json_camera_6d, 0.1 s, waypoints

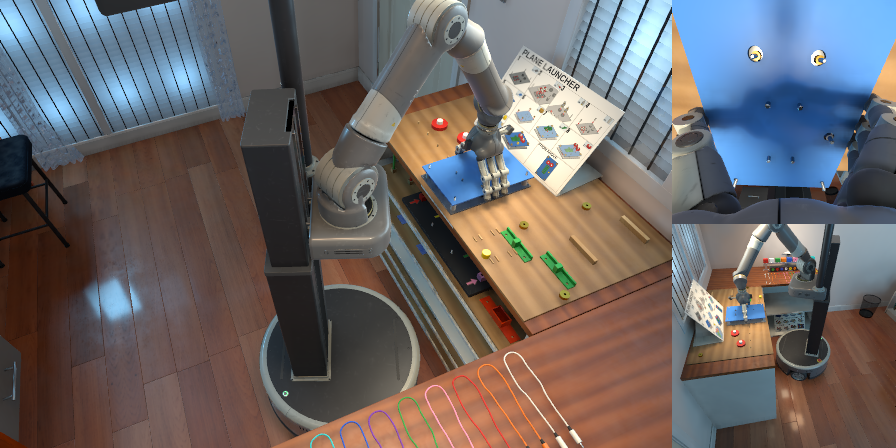R 448 -162 1571, 5 65 76, 38 69 -62, 152, tips 0 -108 166, 30 105 169, 0 104 169, -30 104 170. Base. Camera 1955, -5 -65 -76
{"arm": {"position": [0.448, -0.162, 1.571], "rotation": [0.924, -0.320, 0.208, 0.378, 0.689, -0.618], "gripper": 0.152, "thumb": [0.000, -0.108, 0.166], "index": [0.030, 0.105, 0.169], "middle": [0.000, 0.104, 0.169], "ring": [-0.030, 0.104, 0.170]}, "base": [0.000, 0.000, 0.000]}

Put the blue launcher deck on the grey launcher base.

{"arm": {"position": [0.446, -0.163, 1.571], "rotation": [0.923, -0.322, 0.211, 0.381, 0.682, -0.624], "gripper": 0.152, "thumb": [0.000, -0.094, 0.173], "index": [0.030, 0.097, 0.173], "middle": [0.000, 0.097, 0.173], "ring": [-0.030, 0.097, 0.173]}, "base": [0.000, 0.000, 0.000]}
